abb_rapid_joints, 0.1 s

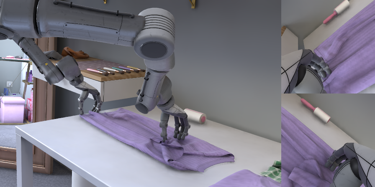R joints 78 51 -112 95 29 -36 96, 749 -196 42, -1 0 -100, 99 15 -1, 54, tips 13 16 134, 25 86 136, 6 86 135, -11 86 131. L joints 61 63 -97 114 21 -56 98, 645 251 33, -3 1 -100, -100 -4 3, 54, tips 13 -15 134, 25 -86 136, 7 -86 135, -11 -86 131. Torso joints 704. Base. Camera -109 -1175 506, 57 79 -23, 82 -57 6
T_ROB_R: MoveAbsJ [78.4,51.0,-112.0,94.7,29.1,-36.1,96.4], vmax, fine, tool0;
T_ROB_R: g_MoveTo 54.0;
T_ROB_R: Set_thumb [12.9,15.8,134.0];
T_ROB_R: Set_index [24.7,85.8,135.5];
T_ROB_R: Set_middle [6.5,86.2,135.5];
T_ROB_R: Set_ring [-11.2,86.5,131.2];
T_ROB_L: MoveAbsJ [61.4,62.8,-96.6,113.7,21.0,-55.6,98.5], vmax, fine, tool0;
T_ROB_L: g_MoveTo 54.3;
T_ROB_L: Set_thumb [12.8,-15.4,133.8];
T_ROB_L: Set_index [24.7,-85.8,135.6];
T_ROB_L: Set_middle [6.5,-86.0,135.1];
T_ROB_L: Set_ring [-11.1,-86.3,131.3];
Set_torso [703.6];
Set_base [0.0,0.0,0.0];

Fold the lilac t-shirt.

T_ROB_R: MoveAbsJ [70.8,52.4,-105.6,96.7,12.9,-42.6,103.8], vmax, fine, tool0;
T_ROB_R: g_MoveTo 54.4;
T_ROB_R: Set_thumb [12.6,15.9,134.0];
T_ROB_R: Set_index [24.4,85.5,135.1];
T_ROB_R: Set_middle [6.7,86.5,135.1];
T_ROB_R: Set_ring [-11.2,86.4,131.8];
T_ROB_L: MoveAbsJ [55.9,63.1,-94.2,114.3,8.0,-57.5,103.7], vmax, fine, tool0;
T_ROB_L: g_MoveTo 54.4;
T_ROB_L: Set_thumb [12.3,-15.5,133.8];
T_ROB_L: Set_index [25.1,-86.5,135.7];
T_ROB_L: Set_middle [6.6,-86.1,135.2];
T_ROB_L: Set_ring [-11.6,-85.9,131.8];
Set_base [0.0,0.1,0.0];
